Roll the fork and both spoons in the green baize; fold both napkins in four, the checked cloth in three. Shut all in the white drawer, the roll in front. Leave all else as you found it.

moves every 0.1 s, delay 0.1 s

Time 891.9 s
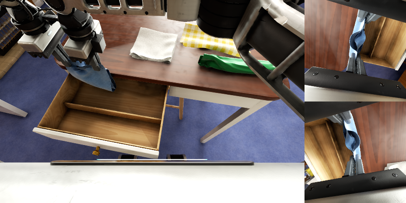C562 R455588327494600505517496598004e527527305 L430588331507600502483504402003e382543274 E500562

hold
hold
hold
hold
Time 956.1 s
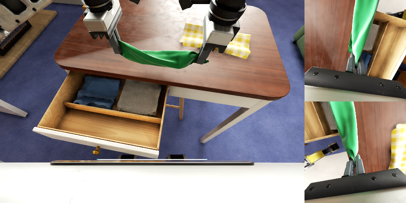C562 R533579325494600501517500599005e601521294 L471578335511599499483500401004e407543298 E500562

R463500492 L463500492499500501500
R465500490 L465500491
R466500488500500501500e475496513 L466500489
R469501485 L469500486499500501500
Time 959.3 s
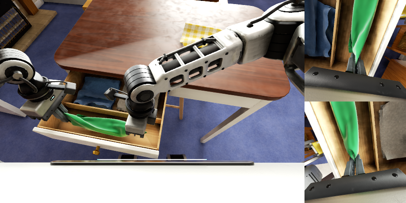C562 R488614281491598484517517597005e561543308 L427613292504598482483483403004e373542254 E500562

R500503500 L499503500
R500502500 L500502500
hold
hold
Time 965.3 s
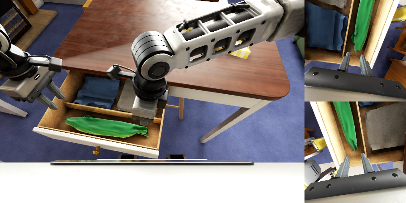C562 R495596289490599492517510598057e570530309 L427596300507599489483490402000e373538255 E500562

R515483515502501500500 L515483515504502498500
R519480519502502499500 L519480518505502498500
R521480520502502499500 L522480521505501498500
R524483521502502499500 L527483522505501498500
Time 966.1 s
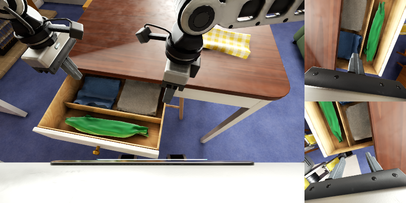C562 R514584305491599496521506598060e592522300 L448584317512599501479504402000e386546278 E500562

R534497523500501499500 L543497526504501499500
R534497523500501499500 L543496526504501498500
R534496522 L543496526504501497500
R534497522500501499500 L543496526505502498500
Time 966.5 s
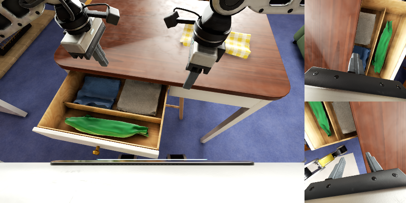C562 R527582314491600497523505597060e600521295 L465582327514599506478509403000e397548289 E500562

R534497523 L543496527505501498500e535496524
R533497523501501499500 L543496526504501498500
R534497523 L542496526504501498500
R534497523500501500500 L542496526505501498500
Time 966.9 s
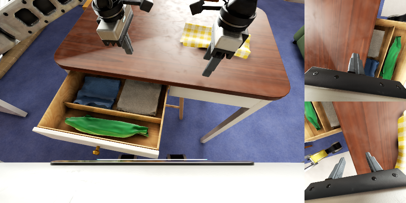C562 R543581325492600497524504597060e609522287 L486580340517598512476516404000e417546302 E500562

R533497523500501500500 L543497526505501498500
R532498522501501499500 L542498525504501498500
R531500521501501499500e504498495 L540499524504501498500
R528503519e503497496 L536502522504501498500
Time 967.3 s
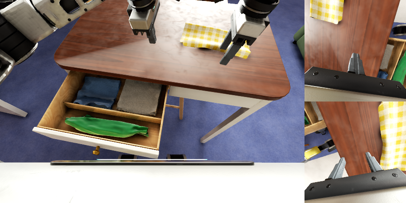C562 R556580333492600498525504597060e612522284 L502579350519597517475521405000e430544307 E500562

R525505518500501500500e501501499 L534506521504501498500
R523507517500502499500 L532509519504501498500
R522509516501502499500 L532510518504501498500
R521510516 L531511518504501498500
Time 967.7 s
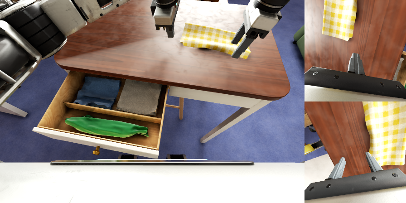C562 R569582342493600498527504596060e612523283 L519582359522595522474527407000e449542308 E500562

R521509516501501500500 L530510518504501498500
R519508515 L528510516504500498500
R517507514501501500500 L525509515503500498500
R513506510 L519506512502501498500
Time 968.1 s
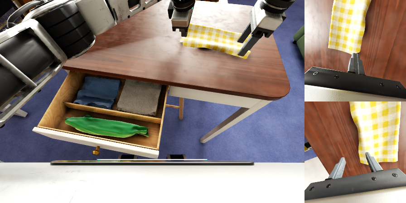C562 R576586348493600499528503596060e612524284 L530586366524594526474532409000e461541307 E500562

R509504506 L512503508
L505502504
R501500501 L501501501501500500500
hold
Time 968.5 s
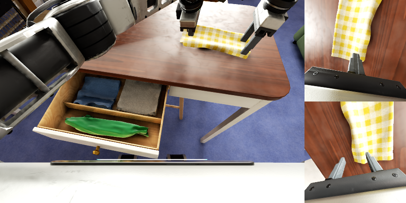C562 R580588351493600499529503596060e611525285 L536588369526593527474534410000e470539304 E500562

R500500500
hold
R500502500 L500502501502500499500
R500505500 L501505502503500499500
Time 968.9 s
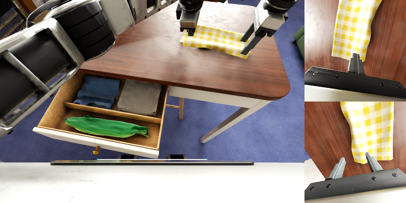C562 R580588351493600499529503596060e611526285 L536588369526592528474535410000e469540305 E500562

R500508501 L502508504505500499500
R501510501 L503509504507500499500
R501511501 L502510503507500499500
R500510501 L501509503505500499500
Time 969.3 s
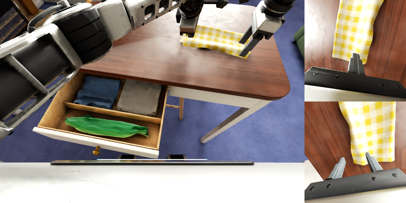C562 R581591352493600499529503596060e611527285 L537591371527590534474541413000e467542305 E500562

R500508500 L501507502
R500507500 L500506501
R500507500 L500506500
R500506500 L501506500
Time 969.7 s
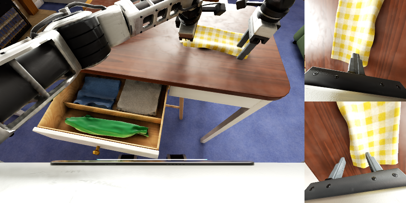C562 R581595352493600499529503596060e610528286 L537594372528588538474545415000e467544304 E500562

R500505500 L501504500
R500503500 L500504500
hold
hold
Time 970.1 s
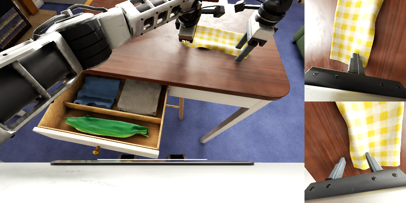C562 R581596352493600500529502596060e610529286 L538595372528588539474546415000e467545304 E500562

R497502499 L496504499
R493502498 L492504498498499501500
R486502496e498496503 L485504496497499501500
R480502495499499500500 L479504495496499501500
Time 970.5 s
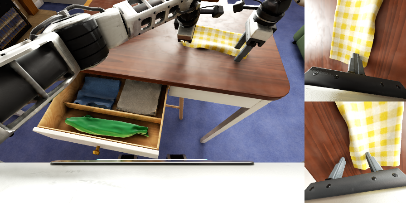C562 R579596351493600500529502596060e610529286 L536595371527588538475545414000e465545305 E500562

R474502494 L473504493495498502500
R471502493499499500500 L470504492495498503500
R470502492 L469504491495499503500
R470502492500498501500 L469504492494498502500
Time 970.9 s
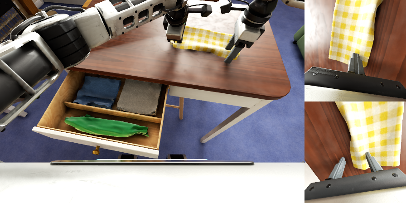C562 R566596349494600500528502596060e608527289 L523595367524591533475539411000e452547307 E500562

R470502492 L469504492494498502500
R469502492499498501500 L468504491494499502500
R469502492 L468504491494499502500
R470502492499499500500 L469504491495498503500
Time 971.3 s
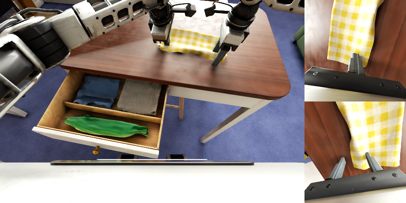C562 R554596345493600500526502597060e604528292 L511595364522594527476532408000e440549307 E500562

R470502492499499500500e488498510 L469504491495498503500
R470502492e486499511 L469504491494498502500
R470502492499498501500e487500510 L469504491494499502500
R470502492e485501511 L469504491495499503500
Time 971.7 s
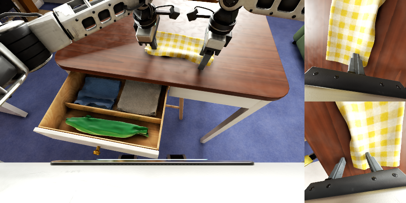C562 R541597342493600500524502597060e599529296 L498596360519596521478525406000e430550305 E500562

R470502492 L468504491495499503500
R469502492500499500500 L468504491496498502500
R470502492500498500500 L469504490496498502500
R470502492 L469504490496499502500
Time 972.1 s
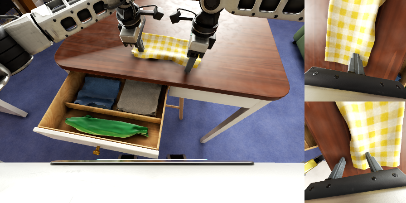C562 R529597339494600500522501597060e592529301 L486596356516597516479520404000e420550303 E500562

R470502492499499501500 L469504490497499502500
R470502492499498501500 L468504490497499502500
R470502492e478500510 L469504491496499502500
R470502492e479498509 L469504491496499502500
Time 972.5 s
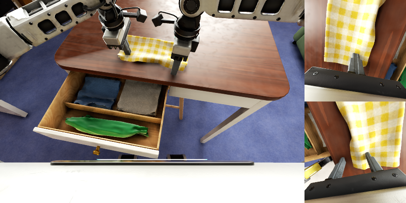C562 R518597336493600500521501598060e586530304 L474596353514598514480516403000e413550300 E500562

R470502492499499500500 L469504490497499502500
R470502492499498500500 L468504490497499502500
R470502492 L469504491496499501500
R471503491500499501500 L469504490496499502500
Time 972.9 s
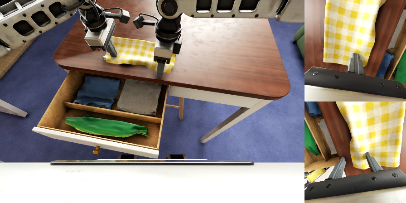C562 R504596333494600500519501598060e574529308 L460596349512599509481511402000e402549294 E500562

R472503491500499501500 L471504489497499502500
R473502491 L473503489497499502500
R476503490499499500500 L475503489497499502500
R480503489500499500500 L479504489497499502500
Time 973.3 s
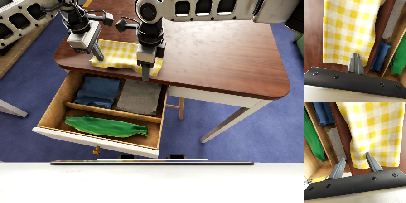C562 R494596329493600500518501598060e567529310 L450596345510599506482508402000e397548289 E500562

R485503489 L484503489497500502500
R488503490 L487503490497500501500
R492502492 L491503493498500501500
R494502494 L494503495
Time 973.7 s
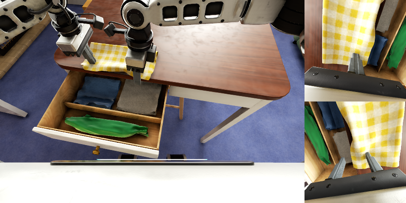C562 R488596325494600501518500598060e561530310 L444596340508600503483505402000e392547285 E500562

R497503497500500500500
L498503498
hold
hold
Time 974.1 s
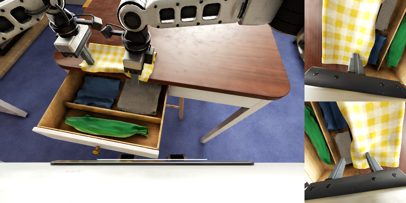C562 R487596325494600502518499598060e560530310 L444596340508600503483504402000e391547285 E500562

R500503500500500500500 L499501499
R500503500502500500500e501496500 L499499499
R500503499504499500500 L499496498
R500504499505499500500 L499493498501500500500
R500504500504500499500 L499493499
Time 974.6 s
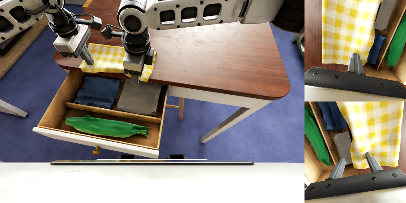C562 R487597324494600507517494598060e560528310 L443595339508600503483504402000e391546284 E500562

R500503500503500499500 L500495500
R500503500
L500499500
hold
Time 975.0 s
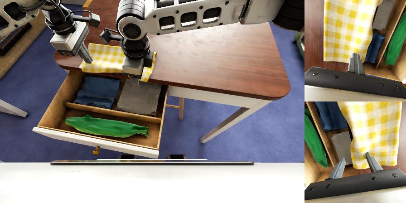C562 R487597325495599512517489598060e560528310 L443593339507600504483505402000e390545284 E500562

hold
R500503500500500500500 L500501498501500500540
R500503500502500500500 L499501496503500499540
R500503500503500500500 L498502493504500499540
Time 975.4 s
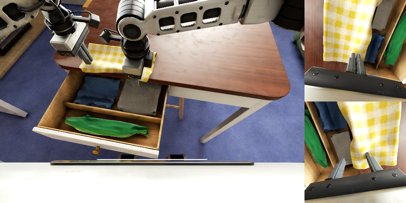C562 R487597325495599513517488598060e560528310 L443593338508600505482506402019e390545284 E500562

R500503500504500500500 L498502491505500499526
R500504500504500499500 L498503490506500499500
R500504500504500499500 L498503490506500499500
R500503500504500499500 L499504492505499499500
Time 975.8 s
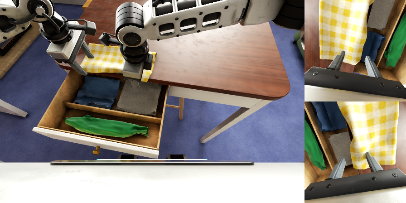C562 R487598325497598520517480597060e559527311 L442594334509599514483515403060e385546277 E500562

R500503500504500499500 L500505496505500499500
R500503500503500500500 L500507498505500499500
R500503500503500500500 L499507499505500499500
R500503500503500499500 L500507500505500499500
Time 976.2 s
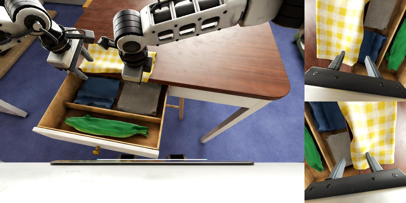C562 R487598325497597526517475595060e558527311 L442596332510597521483522404060e383546274 E500562

R500503500503499499500 L500507500505500499500
R500503500502499500500 L500506500504500499500
R500503499501500500500 L500504500
hold
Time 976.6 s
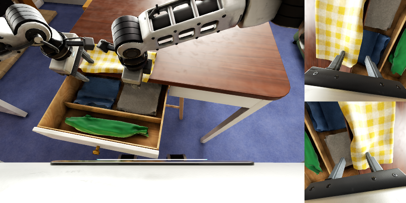C562 R487599325498595530516471594060e557526311 L442598333512595528484529406060e381546271 E500562

L500503500500500500500
hold
hold
R500502500499500500496 L500502499499500500496
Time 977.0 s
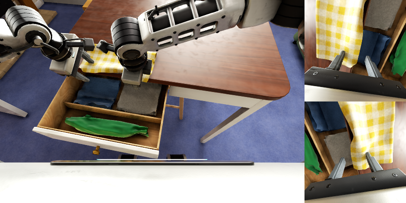C562 R487599325499595531517470594061e557526311 L442599333512595529484530406060e381547270 E500562

hold
R500502499499500500496 L500502500499500500496
L499503499498500500496
R500503499499500501496 L499503499498500500496
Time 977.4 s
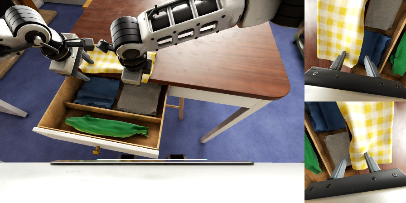C562 R487598325499595531517470594054e557526311 L442598333512595529484531406053e381546270 E500562

L499503499498500500496
R500503499498500500496 L500504499499500500496
L500504499499500500496
R500504498499500500496 L500504498498500501496
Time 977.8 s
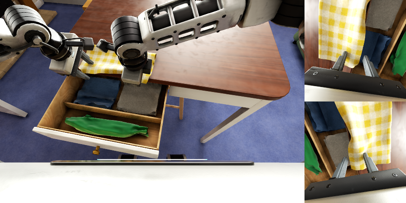C562 R487598325499595531517470594047e557526311 L442598333512595530484531406046e381546270 E500562

L499504498498500501496
R500504498498500500496 L499504498498500500496
L499505498498500500496
R500505499498500500496 L500505498498500500496
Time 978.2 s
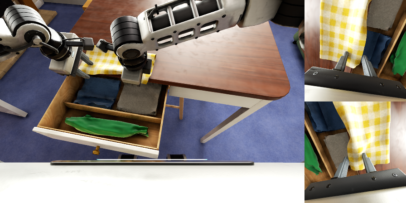C562 R487598325499595531517469594040e557526311 L442598333512595530484531406039e381546270 E500562

L500505498498500500496
R500505498498500500496 L500505498497500500496
L499506498497500500496
R500506498498500500496 L499506498498500500496
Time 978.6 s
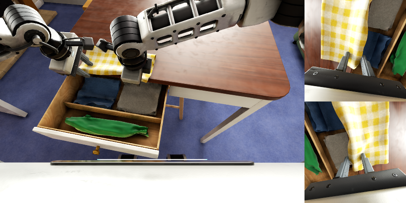C562 R487598325499595532517469594034e557526311 L442598333512595530484531406032e381546270 E500562

L499506498498500500496
R501506498498499500496 L499506498497500500496
L499506498497500501496
R500506498498500501496 L499507498497500501496
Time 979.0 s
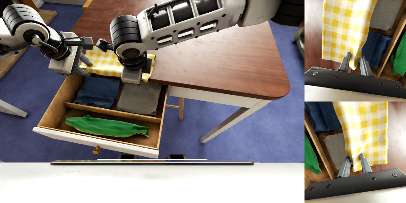C562 R487598325499595532516469594028e557526311 L442597333512595530484532407026e380546270 E500562

L500507497497500500496
R500507498497500500496
L499507497497500500496
R501507497497500500496
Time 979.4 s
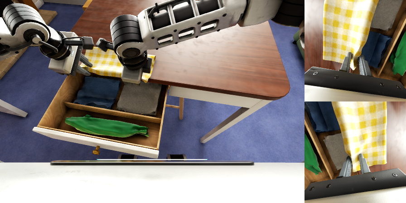C562 R487597326498595532516469594023e557526311 L442597333512595530484532407021e381546270 E500562

L499508498497500500496
R500508497498500500496
R500508498 L499508498497500500496
R500508498497500500496
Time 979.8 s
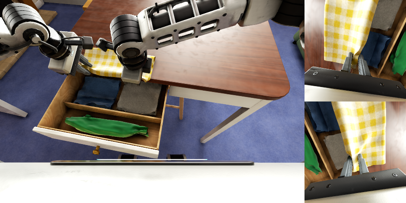C562 R487597326499595532516468593018e557526311 L442597333512595529483531406017e380546270 E500562

L499508499498500501496
R501508498498500500496
L499509499497500500496
R501509498497500500496
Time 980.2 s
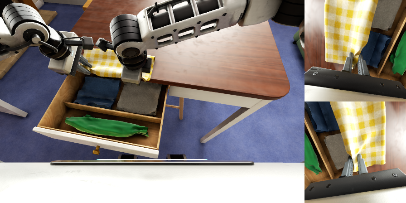C562 R487597325498595532516468593014e557526311 L442597333512595530483532407014e380546270 E500562

L499509499497499500496
R501509498497500500497
R501509498498500500500 L499509499498500500497
R501508498498500500497
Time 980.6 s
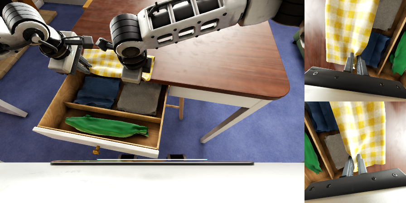C562 R487597325498595532516469594012e557526311 L442597333512595530484531406010e380546271 E500562

R501508498497500500497 L499508498497500500497
R501508499497500500497 L499508498497500500506
L499508499498500500506
R501508498498501500497
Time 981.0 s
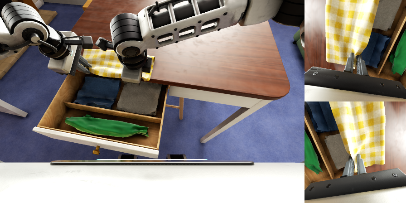C562 R487597325498595531516469594010e557526311 L442597333512595530484531406010e380546270 E500562

L499507499
R501508498498500500497
hold
R501508498 L499506499
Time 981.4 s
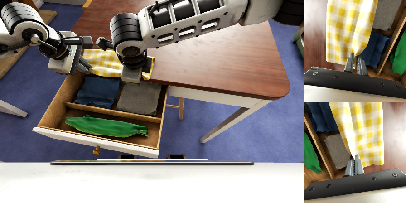C562 R487596325498595532517469594003e557525311 L442597333512595529484531406010e380546270 E500562

R501507498
hold
R501507498498500500506
R501506498 L499505499
hold
L499505499498500501500
R501505498 L499504499
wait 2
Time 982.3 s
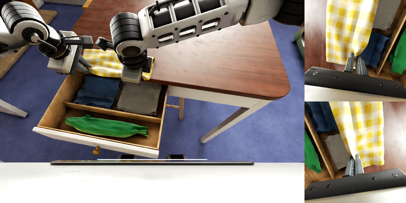C562 R487596325498595531517469594003e557525311 L442597333512595529483530406009e381546270 E500562

L500503499
R501504499
hold
L499502499
R501503499
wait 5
R501502499 L500501500
R501500499498500499500 L500499500498500500500
R501496500497500500500 L500495500497500500500
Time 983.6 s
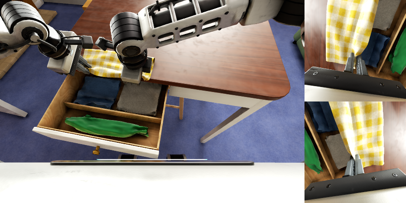C562 R487596324498595530516470594003e557525311 L442596332512595528483529406009e381546270 E500562

R500492500497500500500 L500492500497500500500
R500490500497500501500 L500490500497500501506
R500489500497500501500 L500489499497500501506
R500489500497500500500e501493500 L500489500497500501506
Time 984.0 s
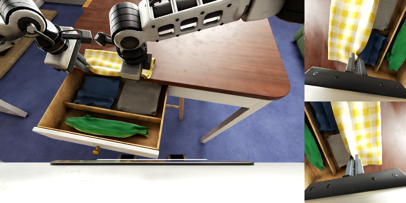C562 R487593324497597526516475595002e559524310 L442593332511597523483525405003e382545272 E500562

R500489500497500500500e501492499 L500489500497500501506
R499490499497500501500e501494500 L500490500497500500500e502496506
R500491500497500501500 L500491500497500500506
R500492500498500500500 L500492500
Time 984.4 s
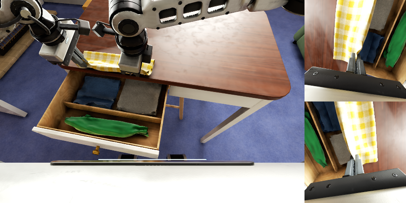C562 R487589324497597522517479596002e559521310 L442589332511598519483521404003e382543274 E500562

R500497500 L500498499499500501500
hold
L500499500
hold
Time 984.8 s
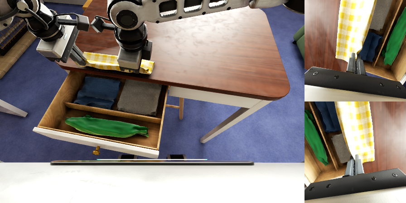C562 R486587324497598520517481597002e559521310 L442587332510598518483519403003e383543275 E500562

R500500500
hold
R500497498499500500500 L500498499
R500494496 L499494496499500500500
R499489493 L498489492
